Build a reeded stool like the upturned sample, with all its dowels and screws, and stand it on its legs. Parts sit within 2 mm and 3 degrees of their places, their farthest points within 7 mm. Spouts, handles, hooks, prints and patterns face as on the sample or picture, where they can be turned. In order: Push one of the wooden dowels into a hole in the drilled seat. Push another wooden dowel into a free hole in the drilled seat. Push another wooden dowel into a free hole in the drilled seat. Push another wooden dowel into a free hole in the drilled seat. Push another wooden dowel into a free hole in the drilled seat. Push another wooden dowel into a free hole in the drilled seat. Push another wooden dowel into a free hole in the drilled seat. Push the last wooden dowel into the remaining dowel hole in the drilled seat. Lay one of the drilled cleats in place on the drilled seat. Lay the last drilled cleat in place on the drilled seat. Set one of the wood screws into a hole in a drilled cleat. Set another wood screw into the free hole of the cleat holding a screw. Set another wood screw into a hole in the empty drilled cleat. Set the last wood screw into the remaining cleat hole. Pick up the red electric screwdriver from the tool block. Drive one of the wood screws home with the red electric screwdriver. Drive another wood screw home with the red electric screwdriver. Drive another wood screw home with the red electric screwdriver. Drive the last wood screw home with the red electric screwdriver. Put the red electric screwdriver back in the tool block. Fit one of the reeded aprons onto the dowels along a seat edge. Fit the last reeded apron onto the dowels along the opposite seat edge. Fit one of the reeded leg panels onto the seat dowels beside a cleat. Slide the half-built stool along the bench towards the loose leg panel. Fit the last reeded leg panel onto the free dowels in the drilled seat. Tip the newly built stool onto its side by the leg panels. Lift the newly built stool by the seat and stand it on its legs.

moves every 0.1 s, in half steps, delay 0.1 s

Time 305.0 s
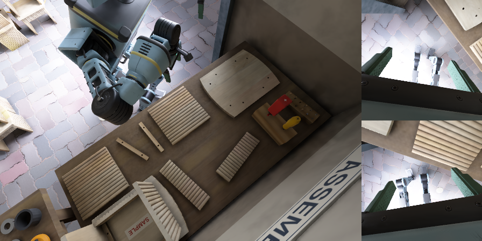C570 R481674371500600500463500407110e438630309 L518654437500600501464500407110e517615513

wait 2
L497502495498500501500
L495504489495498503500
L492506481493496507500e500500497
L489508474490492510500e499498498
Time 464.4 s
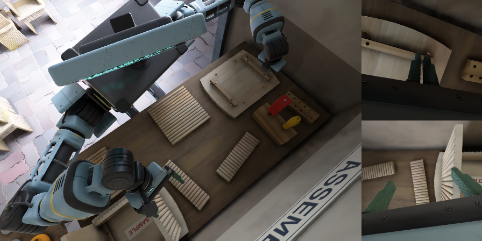C570 R480650241542585468435503424110e390630234 L597704387526594523567500426006e559643447

L499528498
L499524498
L498516497
L499512498
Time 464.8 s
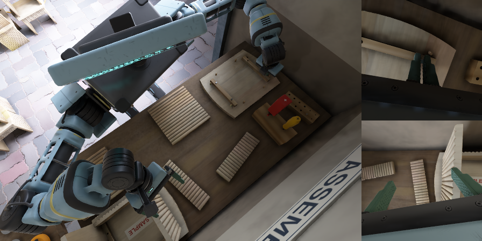C570 R481650241542585468435503424110e390630234 L597709386525594523567500426006e559644446

L500510500
L500510500
L500508500
hold
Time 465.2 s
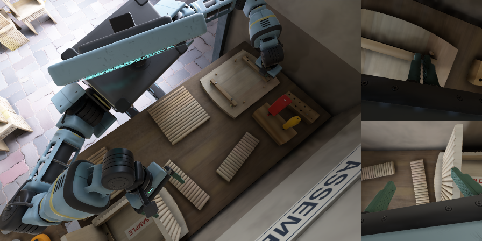C570 R480650241542585468435503424110e390630234 L597710386526594523567500426006e560644446

hold
L500504500498500501512
hold
hold
hold
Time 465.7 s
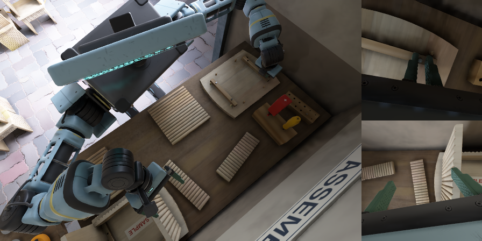C570 R481650241542585468435503424110e390630234 L597711386525594523567500426018e559644446

L500490500
L502470499500502500500
L516460491503508500500
L540464477506520498500
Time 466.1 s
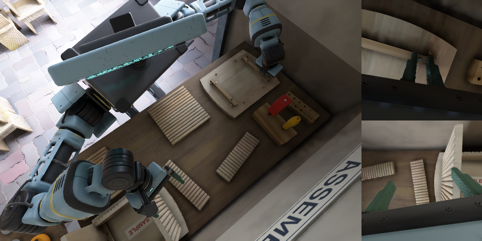C570 R480650241542585468435503424110e390630234 L597707386526594522566500425018e560643446

L560472463508528497500e518478453
L567476456509532499500
L569474452507534500500
L568476450506534501500
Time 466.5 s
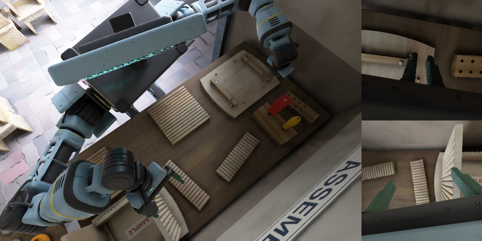C570 R481650241542585468435503424110e390630234 L610701378531593522549504413018e563639435

L570478446503534500500
L571480441503536500500e513486435
L567482436502536503500
L565484430501534504500
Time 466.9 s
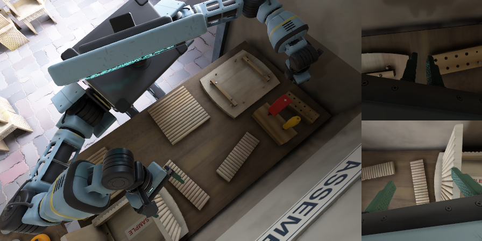C570 R481650241542585468435503424110e390630234 L625696365534593516524508403018e566637420

L560492426498534504500
L554500420496534505500
L543510418495534506500
L533520418493534505500
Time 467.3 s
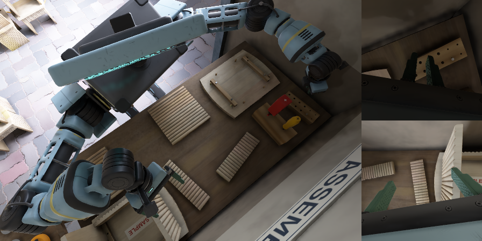C570 R480650241542585468435503424110e390630234 L637695349532595506499506400018e567641400

L518532424493532500500
L503542434493530497500
L494542450494524495500
L491532467494518495500
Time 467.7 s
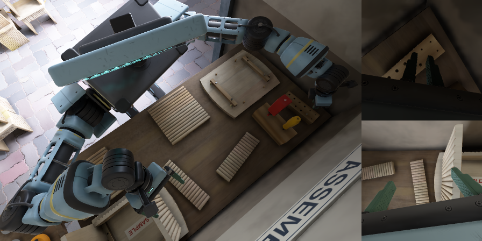C570 R480650241542585468435503424110e390630234 L640702333531595494475502403018e565647388

L492520481496512498500e502502506
hold
hold
hold
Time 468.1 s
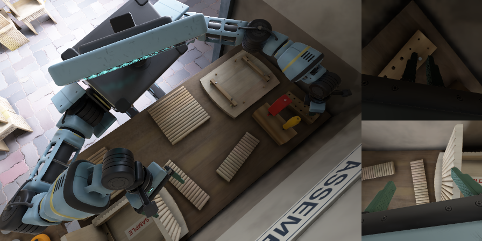C570 R480650241542585468435503424110e390630234 L638706330532594489468500405018e566647389

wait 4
L501500502
hold
hold
hold
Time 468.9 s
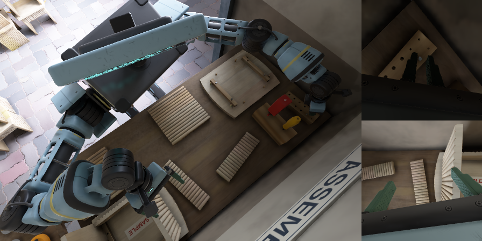C570 R480650241542585468435503424110e390630234 L639705330532594489469500405018e566647389

L500518500
L500536500499500498500
L500540500
L498532501
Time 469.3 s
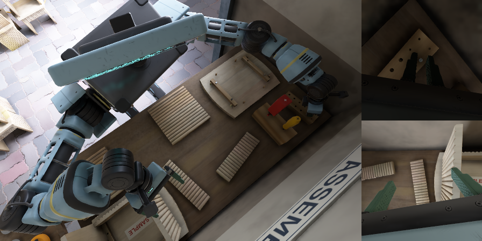C570 R481650241542585468435503424110e390630234 L639711330533594489469500405018e566650390

L500518500
L500506500
hold
L500500500502500499482
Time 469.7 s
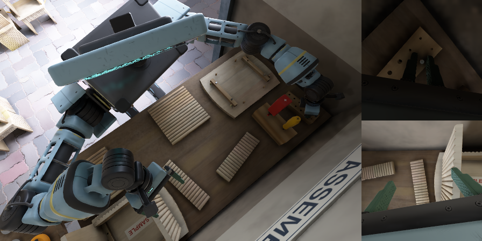C570 R480650241542585468435503424110e390630234 L639714330533594489469500405018e566652390

hold
L500500500500500500500
hold
L500500500
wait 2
L500480500
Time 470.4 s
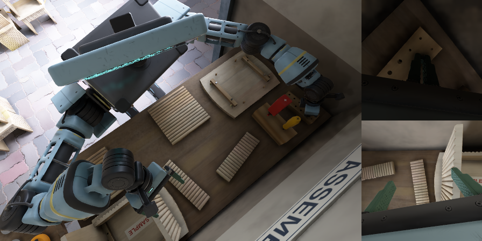C570 R480650241542585468435503424110e390630234 L639714330533594489469500405006e566652389

L498458501
L497440507497500500500
L496434515492498499500
L490426531486494498500e508456577
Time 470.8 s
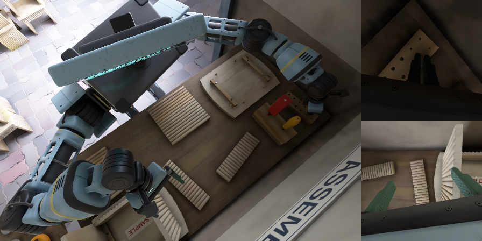C570 R480650241542585468435503424110e390630234 L638704331533593488469499405006e567646395

L482422547482490495500
L469430561480484497500
L461446569483478497500
L449466573488474501500
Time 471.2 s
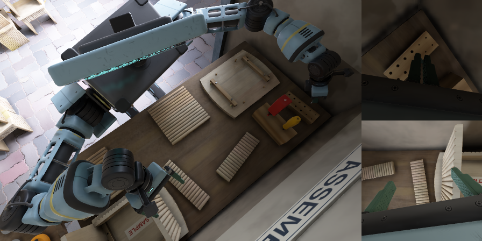C570 R480650241542585468435503424110e390630234 L633689342538590479478487403006e567639419

L440486571492470503500e480490593
L433504569498466504500
L428516565503466508500
L425528557507468510500
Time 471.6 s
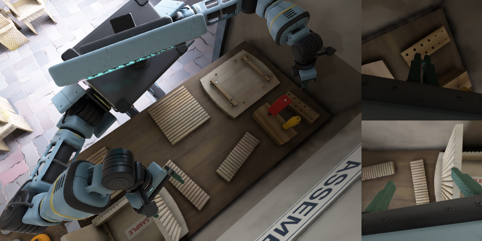C570 R480650241542585468435503424110e390630234 L620686357541590485501483402006e563638437

L424536548512470511500
L426540537517472510500
L430540525517478510500e500496497
L444534515514486510500e503494490
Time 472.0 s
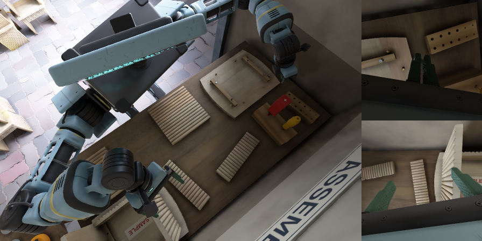C570 R480650241542585468435503424110e390630234 L604694367537593501523492403006e561640441

L461522508512490506500
L481512504508494504500
L496504501
hold
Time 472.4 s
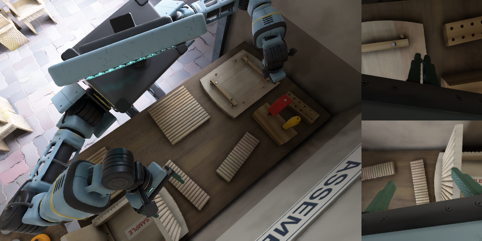C570 R481650241542585468435503424110e390630234 L597698369533594510529500404006e562639439

L500500500
B500500501
B499498511
B497494528
B495490545
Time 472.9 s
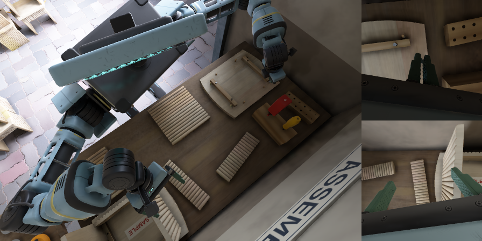C570 R483650242542585469437503422110e395630232 L597698373533594511531500405006e558639443

B493487556
B493486559
B494487554
B495490541
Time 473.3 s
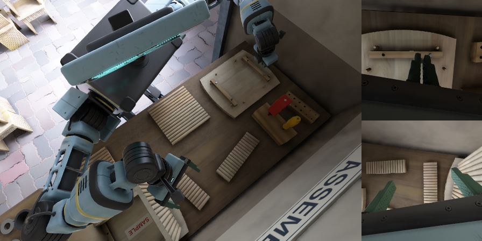C570 R498650250547585476451503413110e413630226 L589697398531594516547500412006e539639462

B497495523
hold
hold
hold
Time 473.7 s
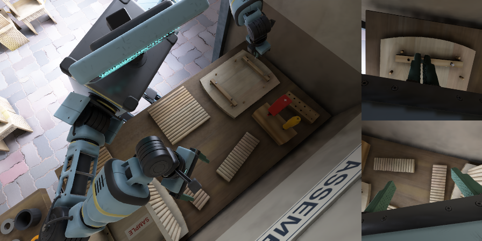C570 R504650254548585479456503410110e418630225 L585698407530594518552500414006e534639466

hold
hold
hold
hold
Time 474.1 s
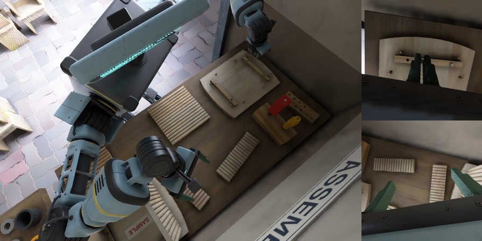C570 R504650254548585479456503410110e418630225 L585698406530594518552500414006e534639466

L481502508498500501500
L464504518498502501500
L465514520
L476522514501498502500
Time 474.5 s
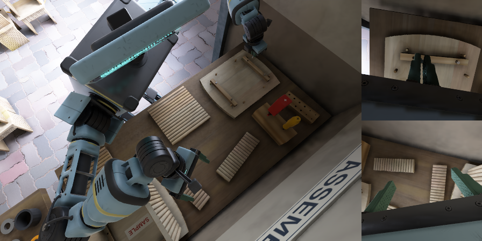C570 R504650254548585479456503410110e418630225 L580699409530594517551499414006e531641470

L489518508
L497508502
hold
hold
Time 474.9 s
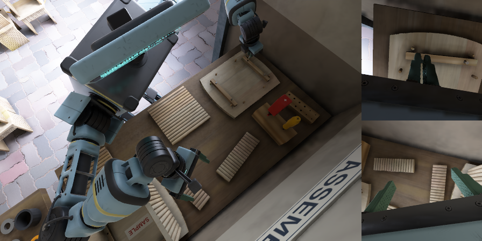C570 R504650254548585479456503410110e418630225 L578701410529594518552500415006e531642471

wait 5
L502512499
L503524500499500498500
L501530502
L498528501
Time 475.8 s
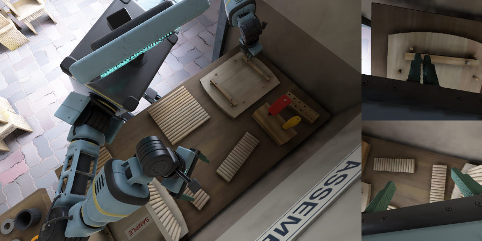C570 R504650254548585479456503410110e418630225 L579705410529594517552500415006e531643471

L500524500
L502518499
L502514499
L500510500
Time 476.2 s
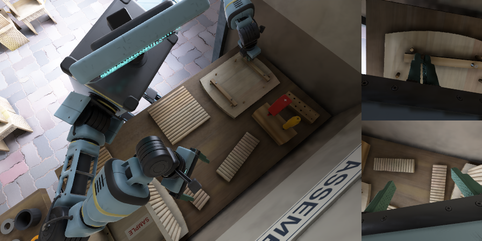C570 R504650254548585479456503410110e418630225 L579709410529594517552500415006e531645470

L500508500
L500508500
hold
hold
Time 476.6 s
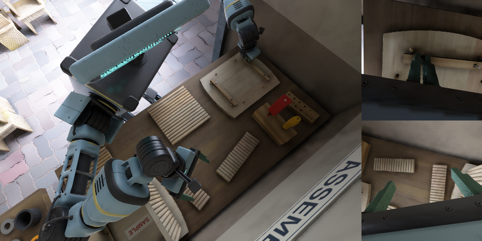C570 R504650254548585479456503410110e418630225 L579711410530594517552499415006e531645470

L498504501500500500512
hold
L500502500
hold
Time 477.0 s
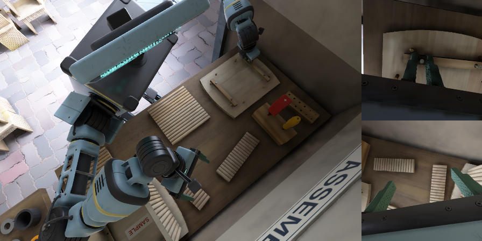C570 R504650254548585479456503410110e418630225 L579711410530594517552500414018e531645470

L500496500500500500540
L500478500500502500540e497488500
L501460494500504500534
L503454473501516502500
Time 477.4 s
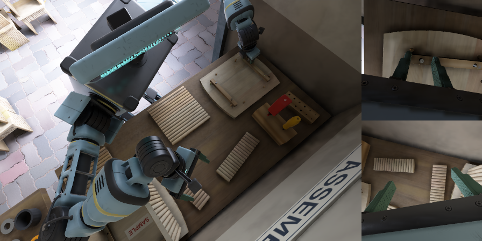C570 R504650254548585479456503410110e418629225 L579708410530594517551500414054e531643470

L504458451500528503500
L508456438500532503500
L507454437500534503500
L507450434500536503500e520468462
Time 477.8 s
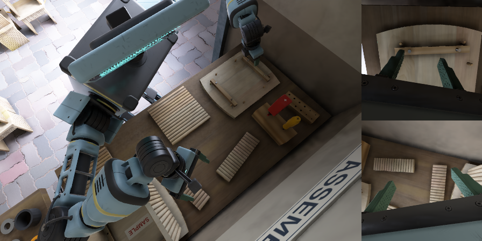C570 R504650254548585479456503410110e418629225 L580698400531595511533500406067e535639464

L506450432500536503500e518466460
L507446429501536504500
L508444428501536504500
L508442428500536503500
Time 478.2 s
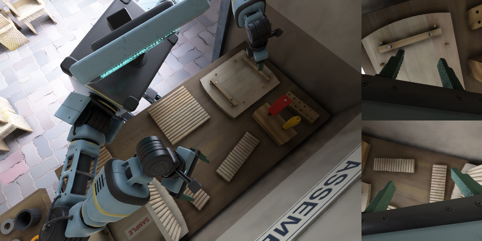C570 R504650254548585479456503410110e418630225 L581687385530596503506501400067e539633455

L509440425500536503500
L508438424502534503500
L509438423504534502500
L509440423503536500500
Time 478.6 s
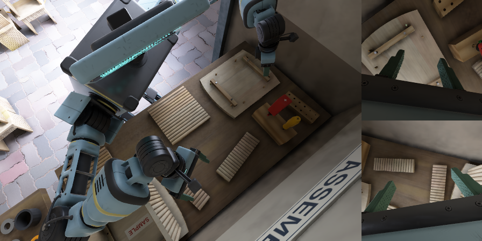C570 R504650254548585479456503410110e418630225 L583674368527596496479502402067e543627441

L509442423501536502500e508470431
L509448425501536502500e505472428
L510454427503536500500e503478427
L509468433503536500500
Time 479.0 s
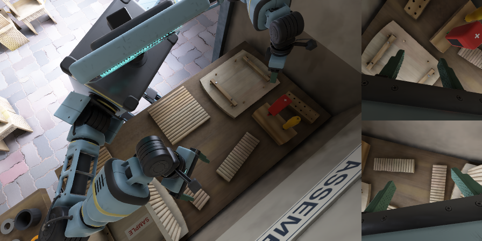C570 R504650254548585479456503410110e418630225 L585662352523597491454503411067e544621425

L508476438501534502500
L506492447501534504500
L505504452500534503500
L505514462500532503500
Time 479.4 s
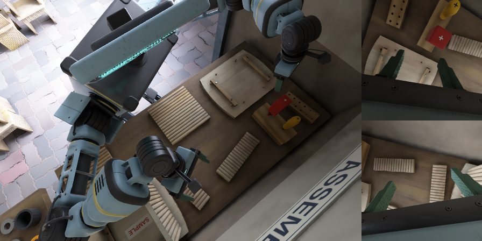C570 R504650254548585479456503410110e418630225 L586658338518598487432502427067e545622413

L503516469500528503500
L501514477500522503500
L501514484498514501500
L501508494500508500500
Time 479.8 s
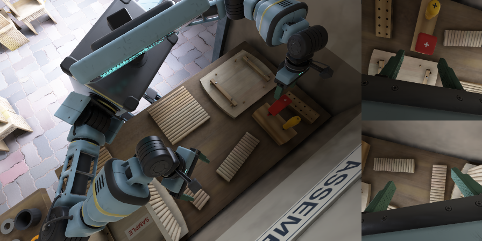C570 R504650254548585479456503410110e418630225 L587661332512598483419500441067e545625408

L499502498500502500500
hold
L500500500
L502502499
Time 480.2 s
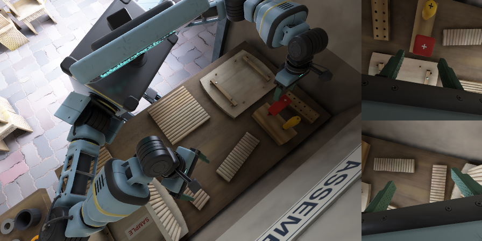C570 R504650254548585479456503410110e418630225 L587661332512598483418500443067e545625408

L506514491
L510528483
L514544478500498500500e503516476
L516552474e502520474
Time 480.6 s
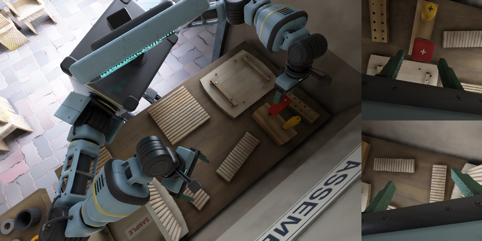C570 R504650254548585479456503410110e418630225 L589667329512598483418500442067e546627405

L511552480e503520480
L506546491
L503536498
L502528499
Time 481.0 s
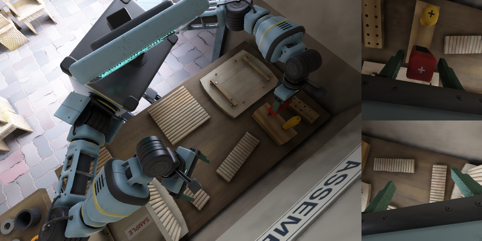C570 R504650254548585479456503410110e418630225 L590677326512598483419500442067e546632403

L500514500
hold
L500500500
L500500500500498500460
L500500500500500500460
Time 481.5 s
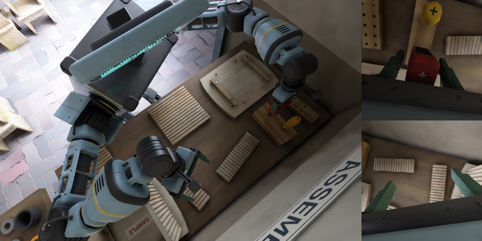C570 R504650254548585479456503410110e418630225 L590679326512598483419500442067e547633403

L500500500500500500460
L500500500500500500460
L499500498500500500490
L499500498501500502490
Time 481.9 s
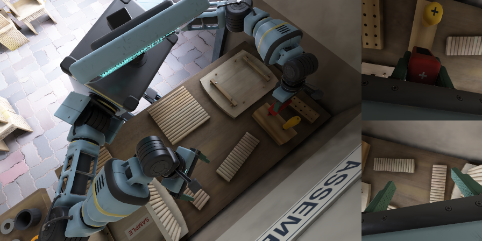C570 R504650254548585479456503410110e418630225 L591679326513598483419501442042e547633403

L499500498500500503490
hold
L497500500498500501500
hold
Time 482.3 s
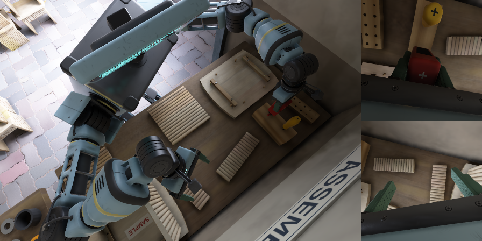C570 R504650254548585479456503410110e418630225 L591679326513598484419501442042e547633403

hold
hold
hold
L499478498
L499456498
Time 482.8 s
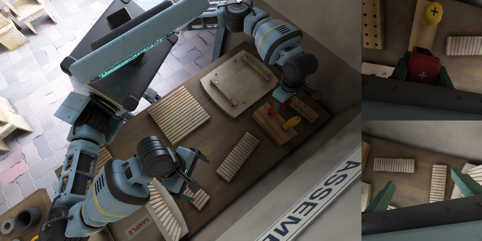C570 R504650254548585479456503410110e418630225 L591678326513598484419501442042e546632402

L497434500
L497430500
L497424502
L490430507500504500500e486462498
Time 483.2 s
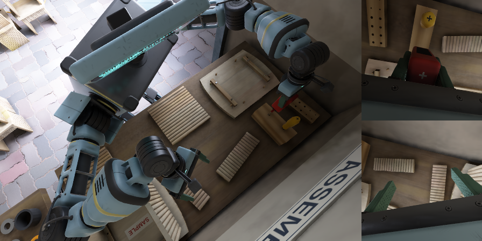C570 R504650254548585479456503410110e418630225 L590664326512598483419500442042e544626400

L462446522500514500500
L434468539499524498500
L421484551499532498500
L413494554502534499500e503496588
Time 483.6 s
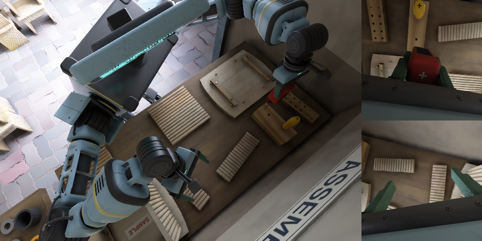C570 R504650254548585479456503410110e418630225 L578656333510598481410501455042e545622413

L410504553502534499500e500500583
L412514552500534500500e499512579
L420524549501532502500e498518570
L426530545501528502500e496514557
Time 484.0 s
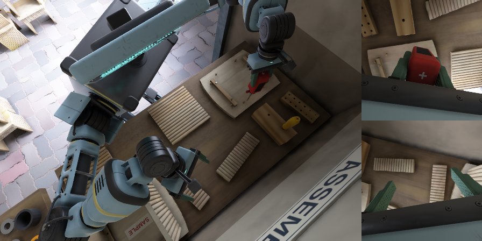C570 R504650254548585479456503410110e418630225 L560659344506598479402501479042e545624430

L443526533500522500500
L460520523500514500500
L479512512500508500500
hold
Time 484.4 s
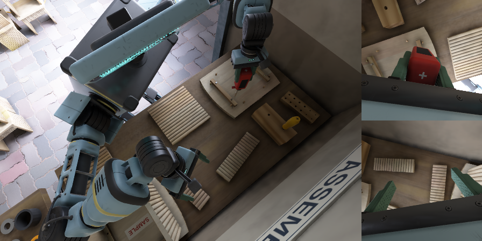C570 R504650254548585479456503410110e418630225 L551663350503598479400501491042e544626437

hold
hold
L500510500501500502500
L499522498501500504500
L499520498
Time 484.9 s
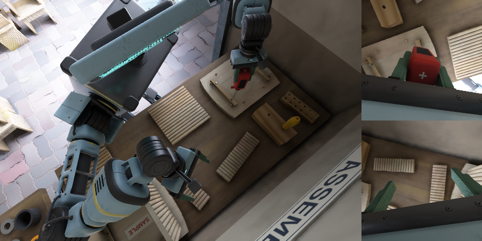C570 R504650254548585479456503410110e418630225 L551665350502598479400500491042e545628437

L500512500
L500508503
L498508504
L500508503
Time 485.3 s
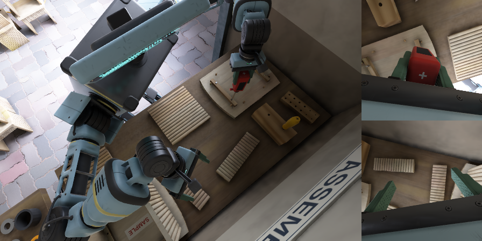C570 R504650254548585479456503410110e418630225 L551668350501598479400499491042e545629437

L501510502
L501512502
hold
L500510500
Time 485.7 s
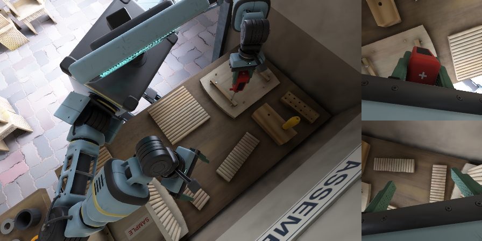C570 R504650254548585479456503410110e418630225 L551669350501598479400499491042e545630438

L500510500
L500512500
hold
L500512500
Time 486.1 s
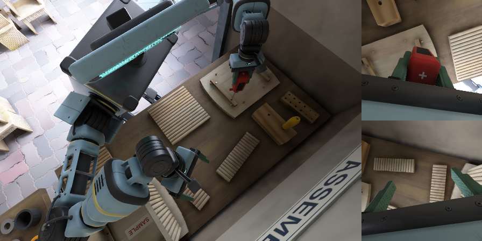C570 R503650254548585479456503410110e418630225 L550669350502598479400500491042e545629438

L500512500
L500514500
hold
hold
